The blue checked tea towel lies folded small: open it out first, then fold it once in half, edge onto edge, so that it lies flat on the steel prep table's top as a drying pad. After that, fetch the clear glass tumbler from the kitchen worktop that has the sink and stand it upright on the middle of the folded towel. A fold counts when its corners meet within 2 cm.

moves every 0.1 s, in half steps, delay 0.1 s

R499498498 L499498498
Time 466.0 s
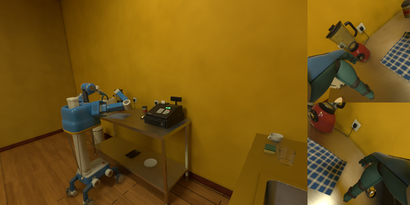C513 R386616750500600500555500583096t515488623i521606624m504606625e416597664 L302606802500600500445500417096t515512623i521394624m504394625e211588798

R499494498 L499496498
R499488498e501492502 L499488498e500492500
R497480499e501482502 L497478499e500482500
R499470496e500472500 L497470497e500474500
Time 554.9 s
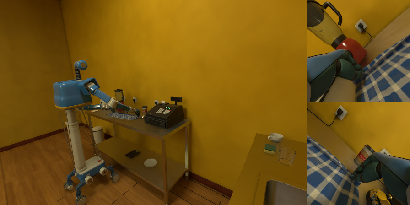C513 R434660757520592533549461578000t514538626i521550625m506548626e375588659 L324660825520592533452539421000t513461625i521451625m506450625e221618765

R500490494486500507500 L498490501486500507500
R497494497493500505500
hold
hold
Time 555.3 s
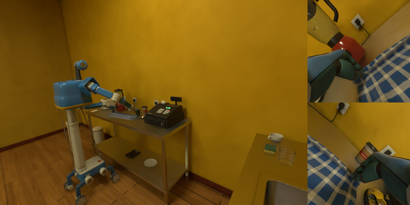C513 R434660756515596525552471581000t514538626i521550625m506548626e384574663 L324659825516596525450529419000t513460625i521451625m506449626e223617769

hold
hold
R495492498 L497494497498500501500
R492484494498500501500 L495488493
R488474489496500501500 L491476486497500503500
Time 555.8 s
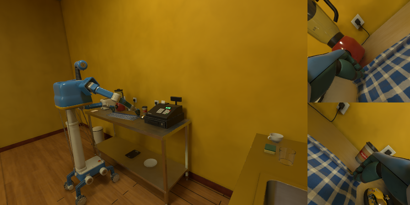C513 R434659756515596525551471581000t514538626i521550625m506548626e384574663 L324659825516596524450529418000t513460625i521451625m506449626e223617769

R483466487494498502500 L488466479495502504500e493498509
R481458481492498503500 L487458475493502505500e491496510
R479450482491500505500 L486454473491500505500e496498506
R480454484491500505500e519428500 L486458473491500505500
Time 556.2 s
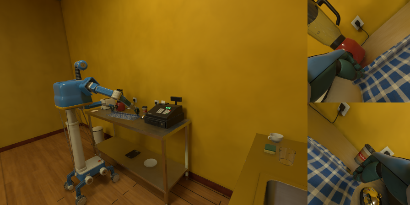C513 R431653753514597521551475582000t514538626i521550625m506548626e387565660 L323653821513597521448525418000t513460625i521451625m506449626e222617770

R483464487493500505500 L490466478493500505500
R490478495 L497480491
R498494505498498501500 L503494503
R505510513 L507510514
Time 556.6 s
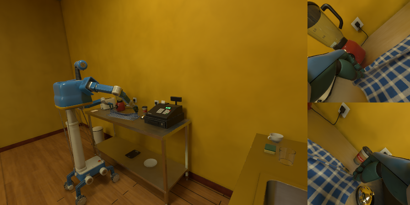C513 R428646750511598517552480583000t514538626i521550625m506548626e390553659 L321646816510598516448519417000t513460625i521451625m506449626e222617770

R509522520 L511522519502500499500
R509526520502500499500 L512526521
R508524518 L509526520
R507524514 L503524516501500497500
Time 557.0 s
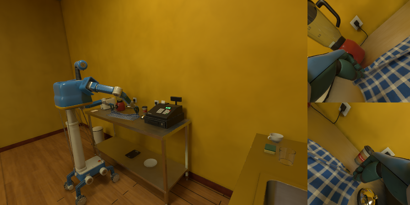C513 R430650754511598517552480583000t514538626i521550625m506548626e390557663 L324650820510598517448520417000t513460625i522451625m506449626e224616771

R506522511 L502522512
R505518507 L499520511
R503514508 L501516508
R501508504 L500508506
